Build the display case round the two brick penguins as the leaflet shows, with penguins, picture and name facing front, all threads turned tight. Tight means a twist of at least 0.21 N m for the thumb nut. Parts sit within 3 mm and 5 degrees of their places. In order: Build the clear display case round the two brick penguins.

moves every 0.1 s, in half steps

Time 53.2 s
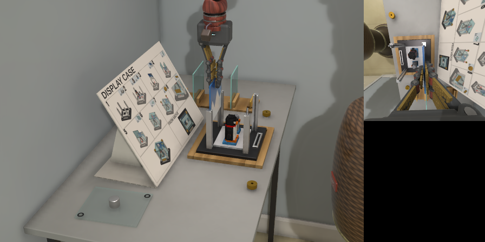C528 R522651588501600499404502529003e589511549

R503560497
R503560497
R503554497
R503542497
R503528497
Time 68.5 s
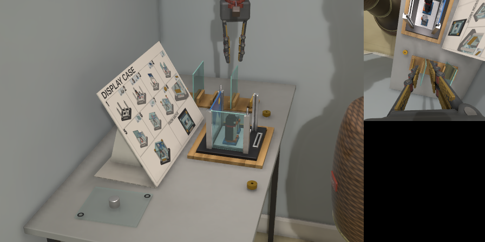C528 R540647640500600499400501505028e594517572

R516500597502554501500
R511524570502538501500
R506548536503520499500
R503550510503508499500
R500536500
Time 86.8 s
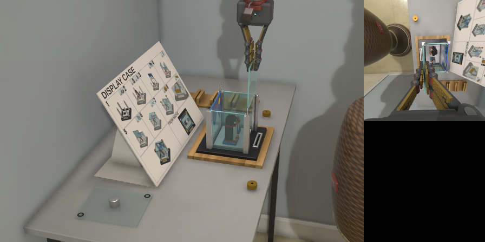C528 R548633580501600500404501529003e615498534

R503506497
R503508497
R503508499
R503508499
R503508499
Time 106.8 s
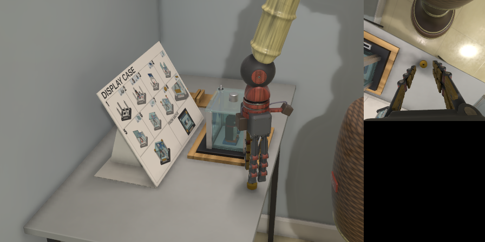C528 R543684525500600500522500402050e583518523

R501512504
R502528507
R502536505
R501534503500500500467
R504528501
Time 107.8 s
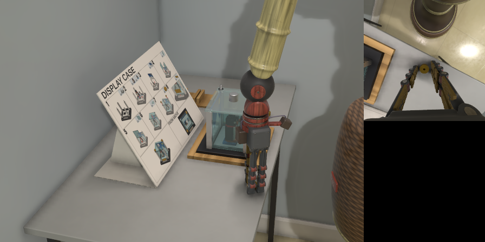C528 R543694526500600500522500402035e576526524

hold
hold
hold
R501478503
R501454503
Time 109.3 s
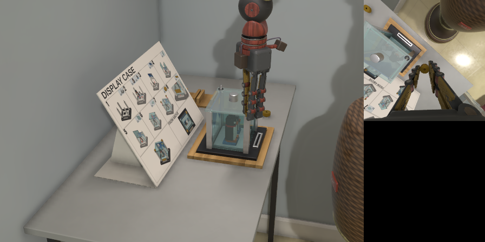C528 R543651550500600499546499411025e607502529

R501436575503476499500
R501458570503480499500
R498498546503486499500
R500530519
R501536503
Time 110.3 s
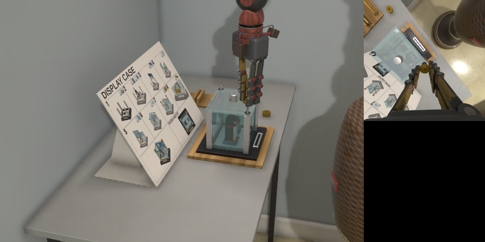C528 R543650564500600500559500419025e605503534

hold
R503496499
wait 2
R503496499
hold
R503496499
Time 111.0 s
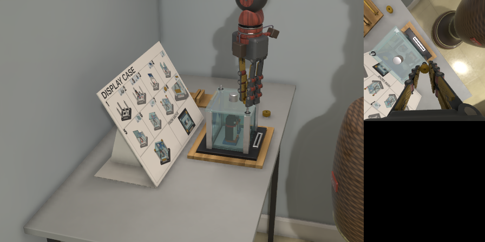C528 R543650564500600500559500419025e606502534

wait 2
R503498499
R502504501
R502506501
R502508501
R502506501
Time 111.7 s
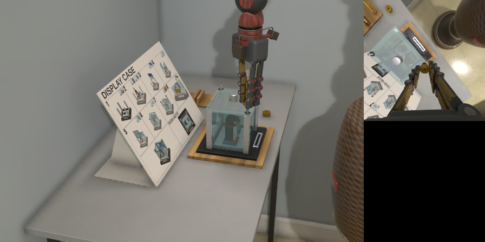C528 R543652564501600500559500419025e604503535

R502508501
R500506500
R503506499
R503506499
R503508499
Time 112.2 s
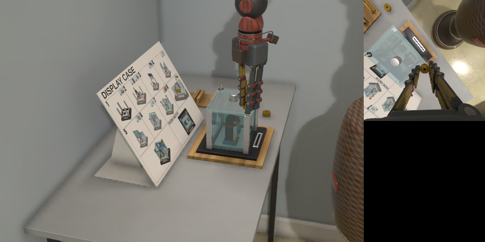C528 R543655564501600500559500419025e603504536

R501508498
R503508499
R503504499
R503496499
hold
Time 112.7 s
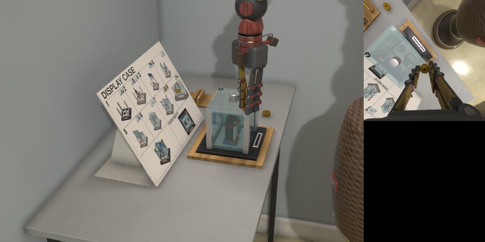C528 R543656564500600500559500419025e602505536

hold
hold
hold
hold
R503496499500544500500
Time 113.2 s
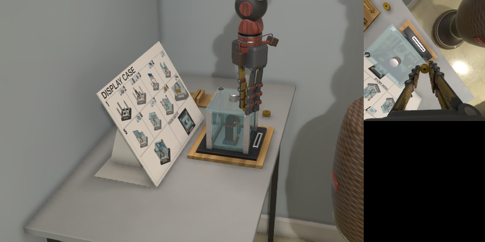C528 R543656564500600500557500418025e602505536

R503496499500588500500
R503496499500608500500
R503496499500608500500
R503496499500608500500
R502496501500608500500
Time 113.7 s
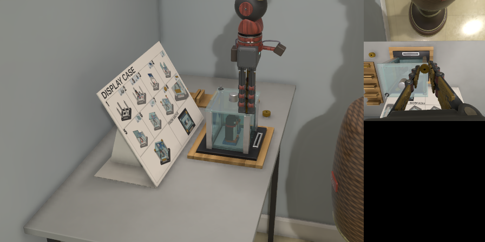C528 R543656564501600500464500407025e602505536

R502496501500608500500
R500496500500610500500
R500496500500610500500
R500496500502608501500
R500496500502608501500
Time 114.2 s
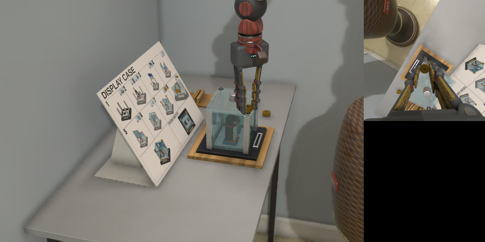C528 R543656564501600500402501478025e601505536

R500496500502608501500
R500496500499608502500
R502496501500608500500
R501496503502608501500
R501496503502608501500
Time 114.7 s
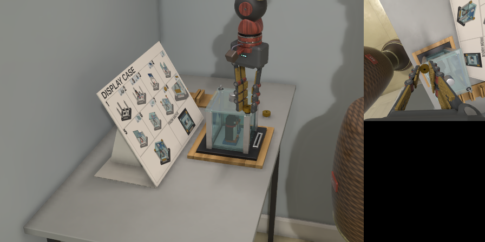C528 R543656563501600500428501569025e602505536

R501496503502610501500
R501496503502610501500
R501496503502608501500
R501496503502600501513
R502496501502564501500
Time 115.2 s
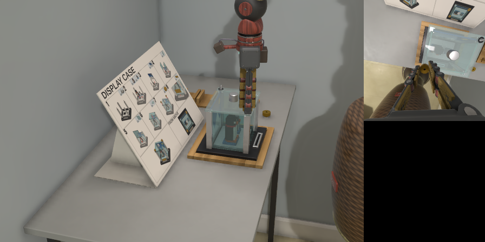C528 R543656563501600499513500599025e601505536

R502496501502526501500
hold
hold
hold
hold
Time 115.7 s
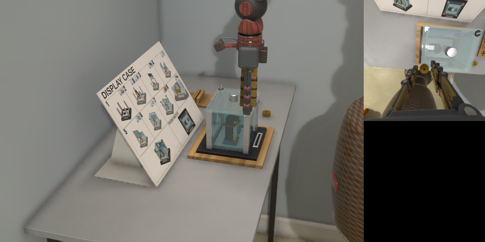C528 R543656564501600500518500598038e602505536

hold
hold
R502498501500454500500
R502498501500408500500
R502498501500388500500
R503498499500388500500
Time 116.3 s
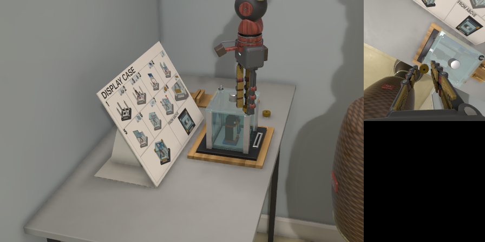C528 R543656564500600500466500594038e602505536

R503496499500386500500
R503496499498386499500
R502496501498388499500
R502498501500388500500
R502498501500386500500
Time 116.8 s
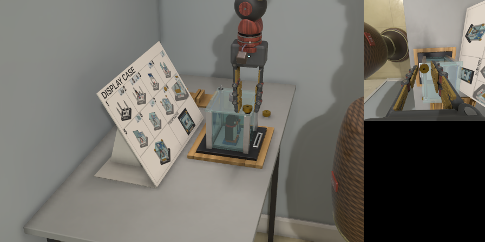C528 R543656564501600500402501520038e601505536

R503496499500386500500
R503496499500388500500
R503496499500388500500
R502498501500386500500
R502498501500386500500
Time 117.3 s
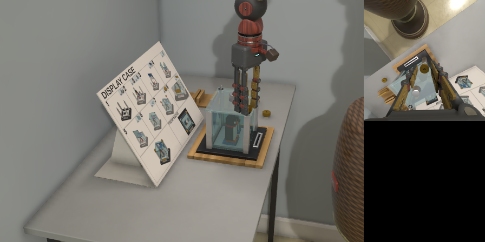C528 R543656564501600500433501426038e601505536

R502498501500388500500
R503496499500388500500
R503496499500386500500
R501496498500386500500
R500498500500388500500
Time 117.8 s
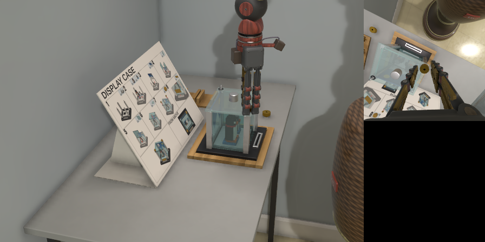C528 R543656564501600500529500404038e601505536

R502498501500388500500
R502498501500386500500
R503496499500386500500
R503496499500388500500
R503496499500388500500
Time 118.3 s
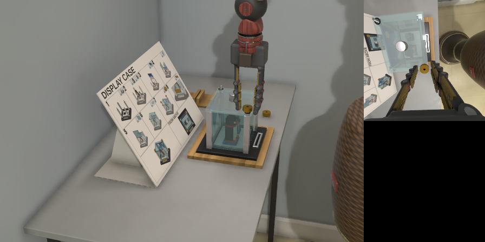C528 R543656564501600500597499475038e601505536

R502498501500388500500
R502498501500386500500
R502498501500386500500
R503496499500396500479
R503496499500434500500
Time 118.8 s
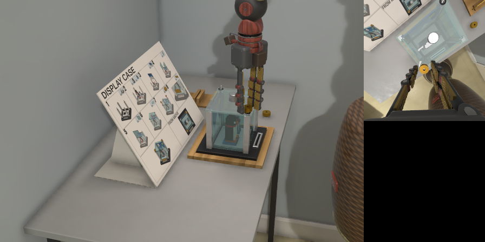C528 R543656564501600500573499569038e601505536

R501496498500474500500
hold
hold
hold
hold
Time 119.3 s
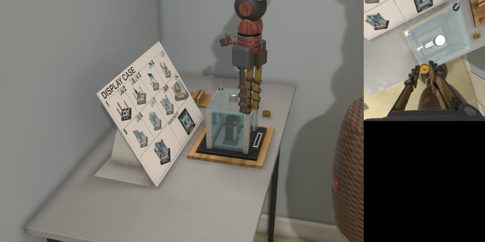C528 R543656564501600500564499576026e601505536

hold
hold
R502498501500544500500
R502498501500590500500
R503498499500612500500
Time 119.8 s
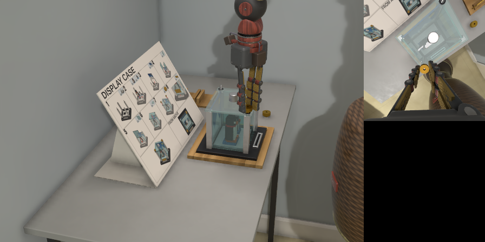C528 R543656564501600500585499553025e601505536

R503498499500614500500
R503498499500614500500
R503498499500612500500
R502498501500612500500
R502498501500614500500
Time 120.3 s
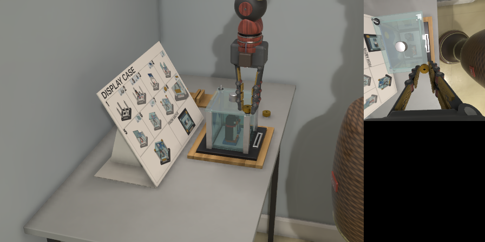C528 R543656564501600500589499455025e601505536

R502498501502614501500
R502498501502612501500
R502498501500612500500
R502498501500614500500
R502498501502614501500
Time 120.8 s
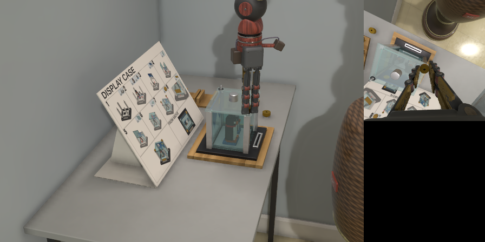C528 R543656564501600500507500400025e601505536

R502498501502612501500
R502498501500612500500
R502498501500614500500
R502498501502614501500
R502498501502612501500
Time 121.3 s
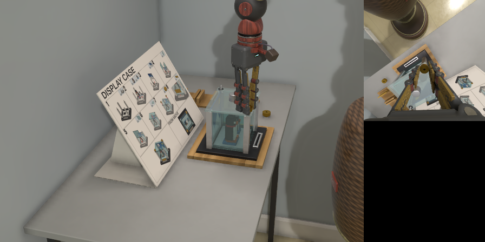C528 R543656563501600500418500442025e601505536

R502498501500612500500
R502498501500614500500
R502498501502614501500
R502498501502612501500
R502498501500612500500
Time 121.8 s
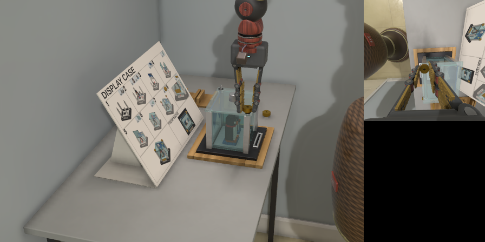C528 R543656563501600500408501540025e601505536

R502498501500614500500
R502498501500614500500
R504498501500612500500
R504498501500612500500
R502498501500606500513
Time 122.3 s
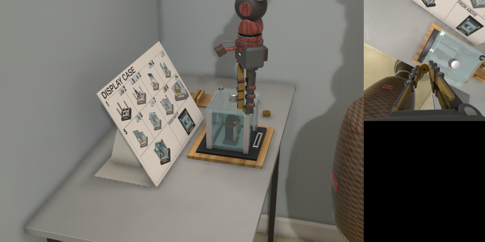C528 R543656564500600500486500599025e601505536

R502498501500568500500
R502498501500526500500
hold
hold
hold
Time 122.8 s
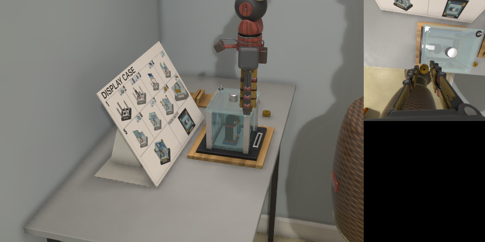C528 R543656564500600500517500599036e601505537

R503496499
hold
hold
hold
R502498501500454500500
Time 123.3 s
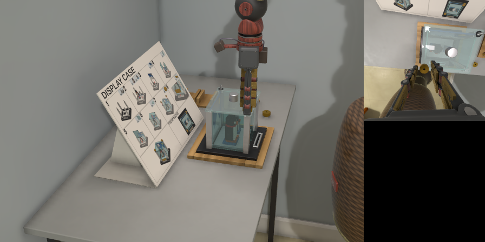C528 R543656564500600500514500599038e601505536

R502498501500408500500
R503496499500388500500
R503496499500388500500
R503496499500388500500
R503498499500388500500
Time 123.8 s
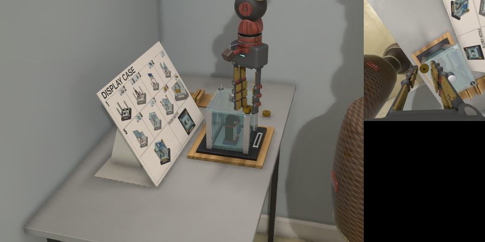C528 R543656564501600500424501565038e601505536

R502498501500386500500
R502498501500386500500
R502496501500388500500
R503496499500388500500
R503498499500386500500
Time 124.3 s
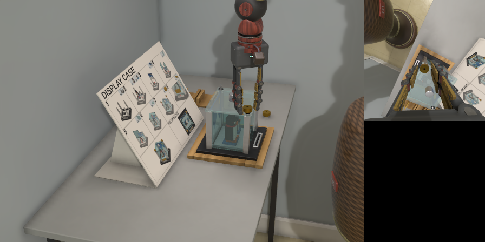C528 R543656564501600500405501468038e601505536

R503498499500386500500
R502498501498388499500
R500496500498388499500
R500496500500388500500
R503498499500386500500
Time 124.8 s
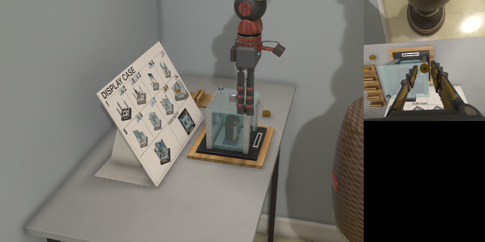C528 R543656564501600500478500402038e601505536

R504498499500386500500
R503498499500386500500
R502496501499388502500
R502496501500388500500
R502496501500388500500
